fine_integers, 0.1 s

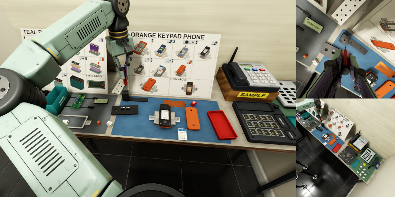R 728 137 971, -1 0 -100, 58 -82 0, 12. Base. Head 4 45. Camera 237 5 1320, 70 5 -71, 6 -100 0
72799,13672,97136,29934,9491,-159,1242,0,0,0,650,7891

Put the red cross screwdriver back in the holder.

73883,14745,96625,30845,6257,3,5,-14,-18,0,624,7885
